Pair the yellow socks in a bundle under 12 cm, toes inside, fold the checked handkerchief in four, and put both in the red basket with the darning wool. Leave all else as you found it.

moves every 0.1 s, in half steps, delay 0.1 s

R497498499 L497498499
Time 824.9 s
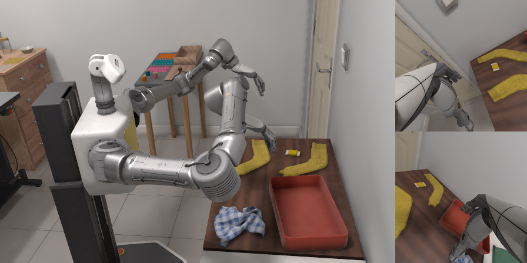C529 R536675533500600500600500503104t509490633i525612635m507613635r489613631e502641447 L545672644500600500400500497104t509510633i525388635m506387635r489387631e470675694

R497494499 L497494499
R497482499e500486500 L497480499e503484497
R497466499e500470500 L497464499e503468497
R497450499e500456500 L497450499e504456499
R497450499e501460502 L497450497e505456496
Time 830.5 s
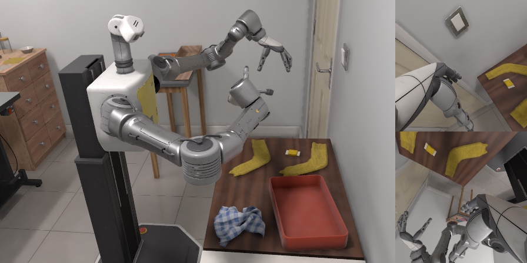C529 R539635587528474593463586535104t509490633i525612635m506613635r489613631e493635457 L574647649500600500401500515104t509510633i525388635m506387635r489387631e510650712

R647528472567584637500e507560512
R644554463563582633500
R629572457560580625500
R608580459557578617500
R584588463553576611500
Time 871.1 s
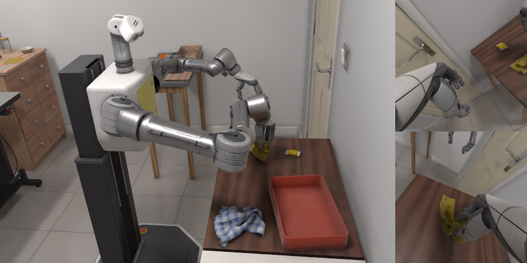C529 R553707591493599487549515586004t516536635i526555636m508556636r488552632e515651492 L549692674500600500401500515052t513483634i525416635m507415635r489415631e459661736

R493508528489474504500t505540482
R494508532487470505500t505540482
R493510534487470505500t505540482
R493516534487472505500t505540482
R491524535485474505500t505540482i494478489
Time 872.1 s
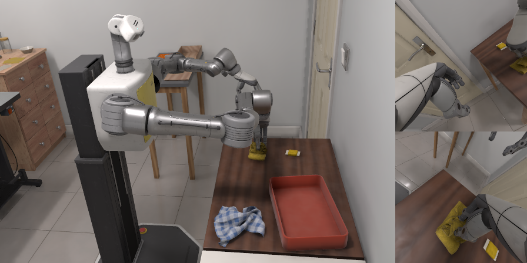C529 R551718606496593463510537592003t516536635i525555636m508556636r488552632e522648519 L550692674500600500401500515052t513483634i525416635m507415635r489415631e459661736

R497504499t500507496i500507499m499510499r500519502
Rt498491499i500518501m499519499r500520500
Rt498487499i500520499m500518499
Rt497484500i499518498m499513499r500509498
Rt499493500i500507499m500504500r500506499
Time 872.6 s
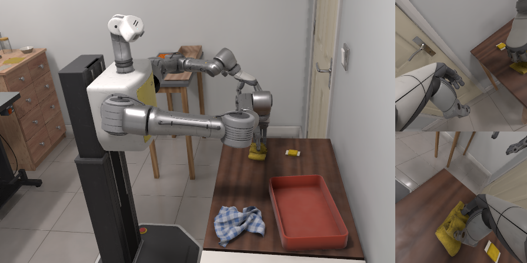C529 R551719606496593463509537592031t515528634i525574636m507575635r488572632e522649520 L549692674500600500401500515052t513483634i525416635m507415635r489415631e459661736

Rt500499500i500501500
R497496499t500499501i500500501m500501501r500504500
R499484496t499496500i500504500m500505500r500506500
R497470492502500499500t499492500i500508500m500509500r500509500e502482493
R497460486510502498500t499493500i500507500e500482470
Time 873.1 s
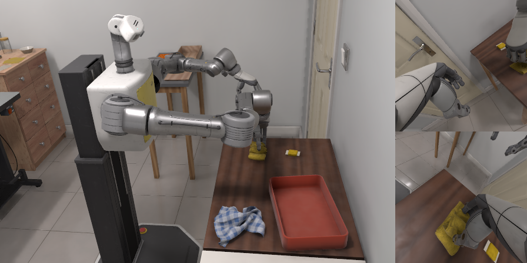C529 R551717606496593463509537592044t514521634i525580635m506581635r488581631e522648520 L550692674500600500401500515052t513483634i525416635m507415635r489415631e459661736

R496460478518506498500e495490446
R495472474528508494500i500502500r500502500
R496482472532508495500
R496488472534510494500
R497490474534510494500
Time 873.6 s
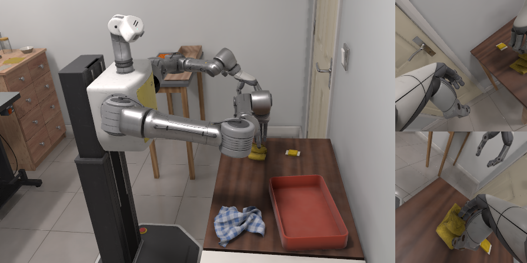C529 R551710601499598483515517597055t513515634i525587635m507587635r488587631e520648505 L550692674500600500401500515052t513483634i525416635m507415635r489415631e459661736

R495490474536510493500
R493492475536508493500
R492492473534510494500
R495492474532508495500
R495494481526506495500
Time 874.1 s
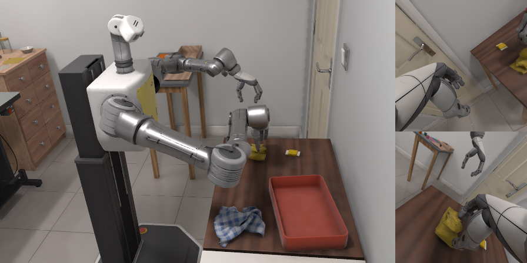C529 R550708596504599513524487596056t513515634i525587635m507587635r488587631e510660486 L549692674500600500401500515052t513483634i525416635m507415635r489415631e459661736

R495496487518504498500
R497498492
hold
hold
R498510507
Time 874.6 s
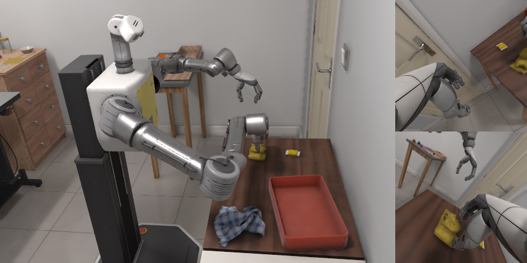C529 R550707594506597523526476594056t513515634i525587635m507587635r488587631e504666479 L550692674500600500401500515052t513483634i525416635m507415635r489415631e459661736

R497520516
R497530520500498500500
R498534518
R498534511
R498532505
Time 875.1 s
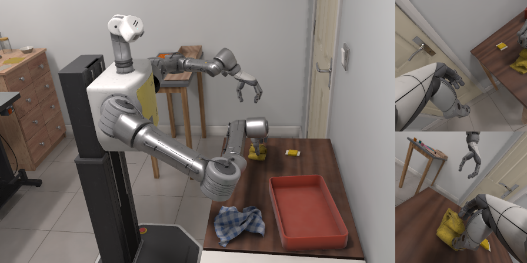C529 R550714598506597523525476594056t513515634i525587635m507587635r488587631e505670483 L550692674500600500401500515052t513483634i525416635m507415635r489415631e459661736

R498532501
R497532499
R497528499
R497522499t500502500i500498500m500498500r500498500
Rt501506500i500495500m500495500r500495500
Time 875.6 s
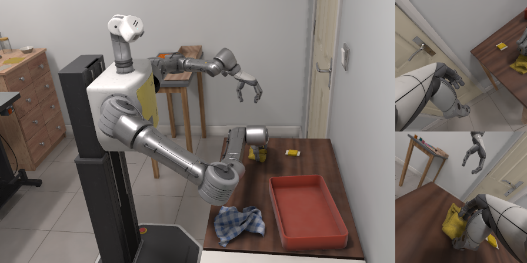C529 R550722599506597523525476594056t513515634i525587635m507587635r488587631e504675484 L550692674500600500401500515052t513483634i525416635m507415635r489415631e459661736

R498508501t501505500
R499508503t501505500i500495500m500495500r500495500
R499508503i500495500m500495500r500495500
R499508503502500499500i500495500m500495500r500495500
Rt501505500i500495500m500495500r500495500
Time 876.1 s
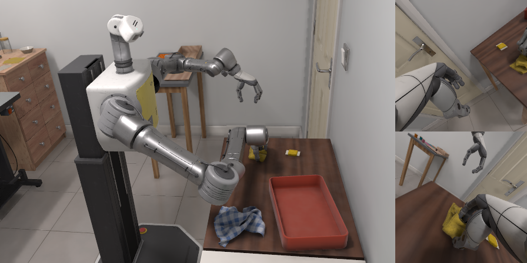C529 R550722599506597522525477594046t513517634i525580635m507579635r488580631e504675485 L549692674500600500401500515052t513483634i525416635m507415635r489415631e459661736

R499508503i500495500m500495500r500495500
Rt501505500i500495500m500495500r500495500
R499508503t501505500i500495500m500495500r500495500
R499510503t501505500i500494500m500494500r500496500
R499510504t501506500i500494500m500494500r500496500
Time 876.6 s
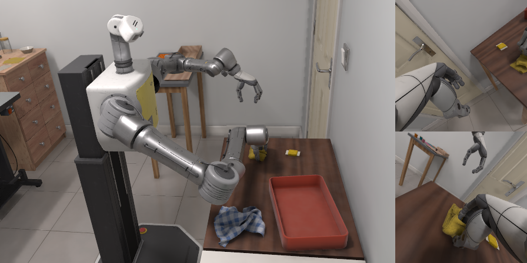C529 R550722600506597522525477594036t514520634i525572636m507572636r488571631e504675486 L549692674500600500401500515052t513483634i525416635m507415635r489415631e459661736

R499510504i500494500m500494500r500495500
R499510504t501506500i500493499m500494499
R499510504t501506500i500493499m500494499r500495500
R499510504t501506500i500493499m500494499r500495500
R499510504t501506500m500495500r500495500
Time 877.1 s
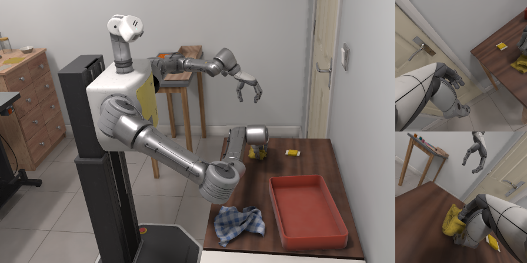C529 R551722601506597523525476594025t514524634i525565636m507566635r488565631e504675487 L549692674500600500401500515052t513483634i525416635m507415635r489415631e459661736

R499510503t501506500i499494500m500495500r500495500
R499510503t501507500m500495500r500495500
Rt501508500i499494500m500499500r500495500
R498512501t501504499i500493499r500495500
R498512501i500492499r500495500
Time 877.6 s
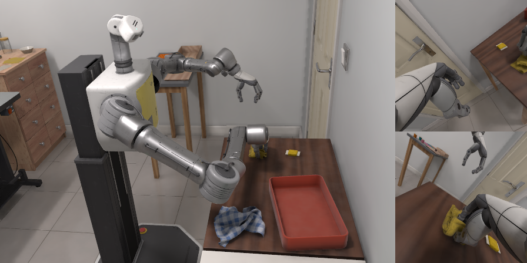C529 R551722602506597523525476594018t515527635i525560637m507562636r488557631e505676488 L549692674500600500401500515052t513483634i525416635m507415635r489415631e459661736

Rt502518496i498491496m499495498
R498512501t504532491i496485493m499491497
R498512501t505541484i495480489m499489495
R498512501t504537485i496480490
Rt504536485m500490496
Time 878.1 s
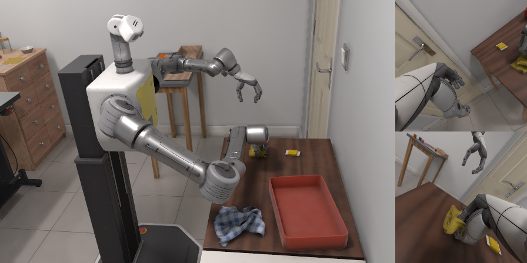C529 R551722603506597524525475594009t516533634i525557636m506560634r488554632e505676488 L549692674500600500401500515052t513483634i525416635m507415635r489415631e459661736

Rt504536485i495480491r500498499
Rt504537485i495479491m500489496r500497499
Rt505537484
R497510499t505538484i494478490m499488495
R496500495492498503500t505538484m499487495
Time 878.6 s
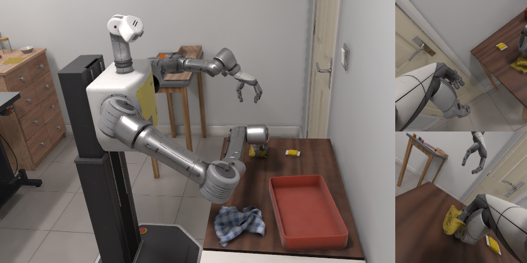C529 R551722603507597524525475594009t516533634i526556636m507559635r488554632e505676488 L549692674500600500401500515052t513483634i525416635m507415635r489415631e459661736

R495484491486496503500t505538484i494478490
R495462487479494506500t505538484
R495444485475492507500t505538483i494477489
R495442485476492504500t505539483m498487494
R494456489482494504500t505539483
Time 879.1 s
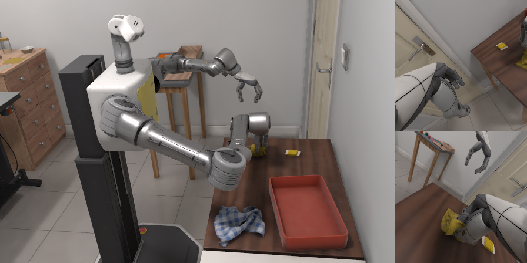C529 R551715600502600509521490597008t516533634i526555636m507559636r488553632e510665490 L550692674500600500401500515052t513483634i525416635m507415635r489415631e459661736

R495476493t505540483m499487494
Rt505540483
Rt505540483m500487494
Rt505540483
Rt505540483
R498498501496498499500t505540483
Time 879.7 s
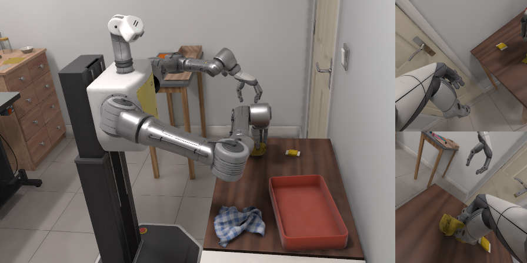C529 R550711599500600504520496598007t516533635i527554636m507558636r488553632e513658491 L550692674500600500401500515052t513483634i525416635m507415635r489415631e459661736

R498498505492498501500t505540483
R499500515484496502500t505541483
R498504524475494503500t505541483
R499504532470492505500t505541483i493478490m499486494
R499504532467490503500t505541482
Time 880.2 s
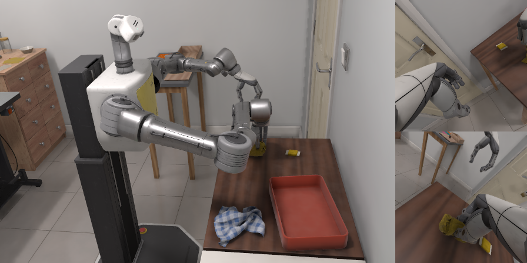C529 R550711601499600493517507598007t516533635i527554636m507558636r488553632e517654498 L549692674500600500401500515052t513483634i525416635m507415635r489415631e459661736

R500506534465490504500t505541482i493478489m498485493
R498510537465490504500t506543481e521460605
R498514541469492503500t506543481
R499518543471492502500t506543481
R497522537477492500500t506543482
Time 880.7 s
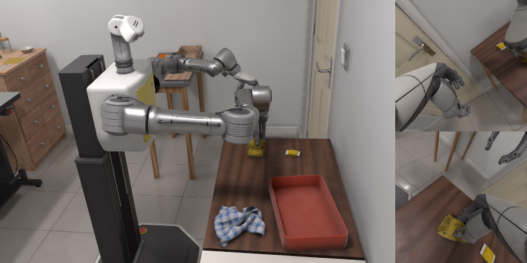C529 R550714610497593464508536593007t515532635i525554636m503556636r488552631e523644522 L550692674500600500401500515052t513483634i525416635m507415635r489415631e459661736

R496522525485494499500t506543481
R498516511t505538485i495482492m502489495r500502500
R499506504t502521493i498498498m503501498r500509501
R499502503500500500500t500500498i500515501m503515500r499519501
Rt499492499i501521501m502516500r500522501
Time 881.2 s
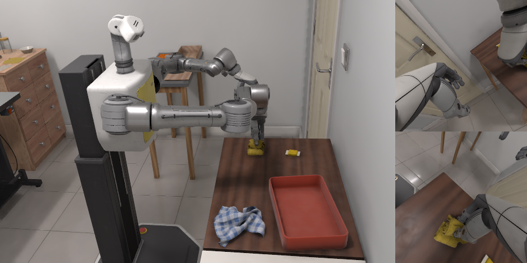C529 R550718615498588453504547588007t515532636i525554636m504557636r488555632e522645536 L550692674500600500401500515052t513483634i525416635m507415635r489415631e459661736

Rt498489499i500521498m501517499r501514499
R498498501t498490499i499514497r501508499
R498498501t500497500i499504499m501504500
R497500503t500501500i500499500
R497500503t500504500i500501500m500501500r500499500
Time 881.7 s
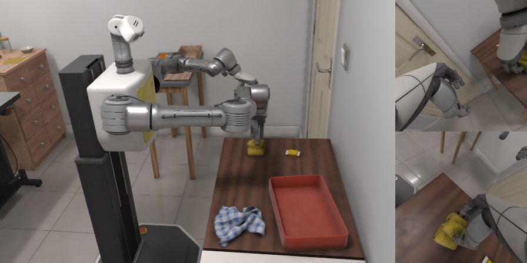C529 R550719616497588453504547588040t514523634i524579635m507578635r489577631e522645537 L549692674500600500401500515052t513483634i525416635m507415635r489415631e459661736

R497500503t501511498i500497499m500498499r500497500
R499500503t501516497i500494499m499496499
R499500504t501516497i500493499r500498500
Rt500509498m500497499r500498500
R496498501t499502500i500498500m500498500r500497500
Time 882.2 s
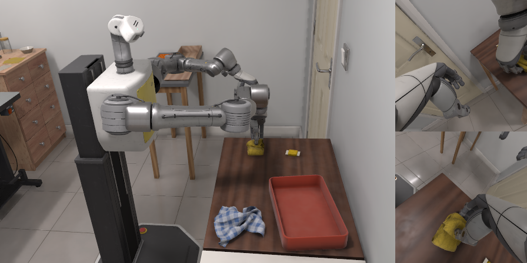C529 R551719617497588453504547588019t517538632i525573634m506575634r489574631e522645538 L549692674500600500401500515052t513483634i525416635m507415635r489415631e459661736

R498498501t498497501i500500501r500497500
R498498501t498495502i500502501r500497500
R498498501i500501501r500497500
R498498501t499497501i500501500
Rt499497501
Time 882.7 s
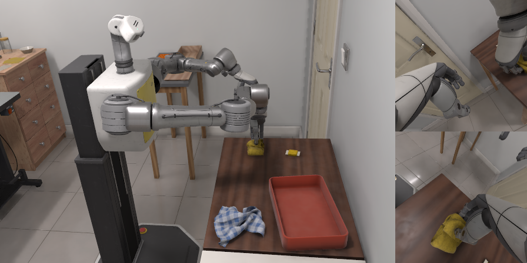C529 R551719618497588453504547588021t516536633i525573635m506573635r489570631e522645539 L550692674500600500401500515052t513483634i525416635m507415635r489415631e459661736

Rm500499501r500499500
R497498499
hold
Rr500499500
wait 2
Rt500499500
hold
R497490499t499498500i500502501m500501500r500502500
R498474501t499493500i500505501m500506500r500508500
R497450499502502499500t498487500i500509500m500510500r500512500
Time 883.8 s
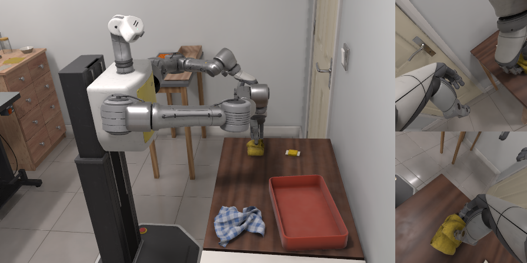C529 R551719618497588453504547588025t516532634i525574635m506572635r489568631e522645539 L550692674500600500401500515052t513483634i525416635m507415635r489415631e459661736

R498430494506504498500t498487500i500508500m500510500r500512500
R496428482512512498500r500509500
R497440467519520495500e506478428
R495454457526524495500t500499500e502488406
R496458453528526494500
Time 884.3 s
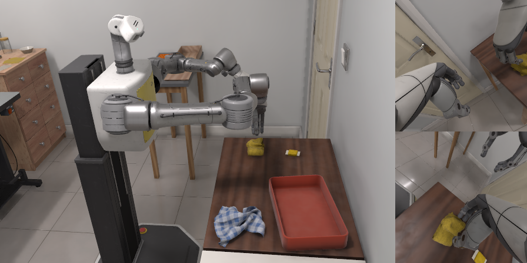C529 R550704616496592461512540591049t513518634i525583636m506583636r489583631e523638530 L549692674500600500401500515052t513483634i525416635m507415635r489415631e459661736

R493462451528526494500
R494462449528526494500t500501500i500499500m500499500
R489466440525526493500t500502500r500497500
R485472424523528494500t501509499i500495499m500497499
R480478409519530493500t500502500i500498500m500498500r500499500
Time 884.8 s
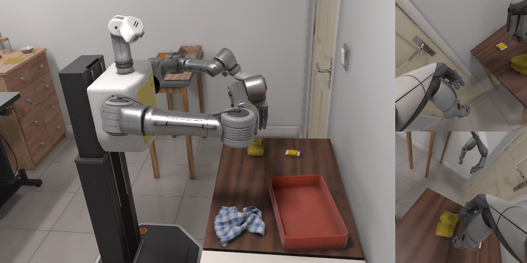C529 R549695604496599485535515592048t513518634i525583636m506583636r489583631e520639503 L549692674500600500401500515052t513483634i525416635m507415635r489415631e459661736

R478486397512530493500t500505500i500497500m500498500r500499500
R476492392509530495500t500498500i500501500
R473496391507530495500t500498500
R472498389506528494500
R472498389506528494500
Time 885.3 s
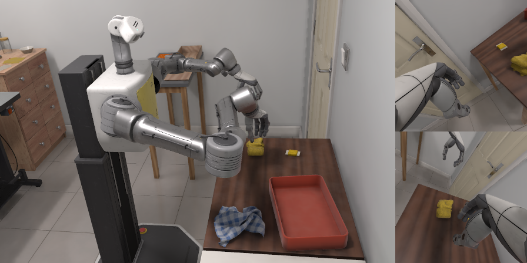C529 R544691580501600498559501581042t514522634i525580635m506580635r489581631e507645474 L550692674500600500401500515052t513483634i525416635m507415635r489415631e459661736

R480498416503520497500 Le500466506
R489500459500510500500 Le500422513
Le501392515
Le504382511
R499498498 Le505382502
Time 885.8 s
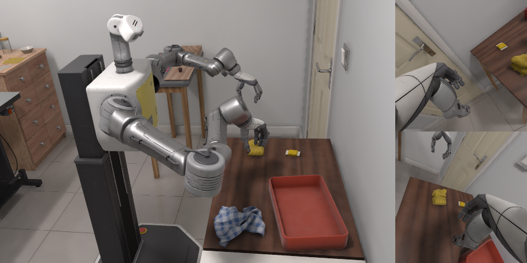C529 R540691563504600501570497571043t514521634i525581635m506580635r489581631e495647460 L549692674500600501401500515052t513483634i525416635m507415635r489415631e459648738

Le507384495
Le512394487
Le512412485
Le510434486
Le512452485
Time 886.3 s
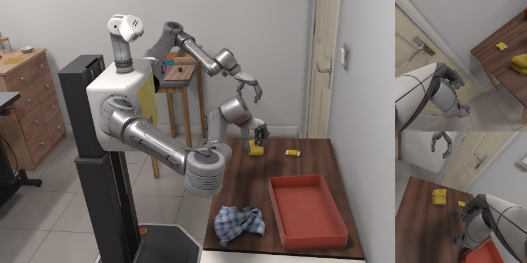C529 R540691563503600501570497571043t514521634i525581635m506580635r489581631e495646460 L550692673500600501401500515052t513483634i525416635m507415635r489415631e461620737

Le507470491
Le508484493
hold
hold
Le506498498
